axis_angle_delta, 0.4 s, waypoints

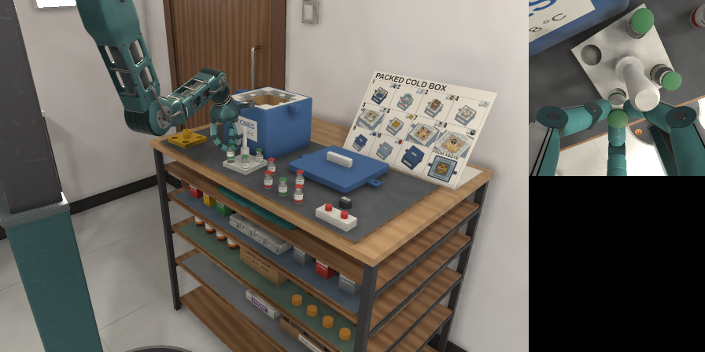R 464 213 942, 10 -3 -99, -70 -71 -5, 15, tips 0 -15 152, 14 8 152, -13 8 152. Base. Camera -141 -880 1438, 50 75 -44, 83 -56 0

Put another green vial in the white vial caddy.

position: 0.0 0.0 -1.8; rotation: 0.11 -0.96 0.24 0.1; gripper: 0.0; thumb: 0.0 0.8 -0.3; index: -1.0 -0.6 -0.5; middle: 1.1 -0.7 -0.6
base: 0.0 0.0 0.0
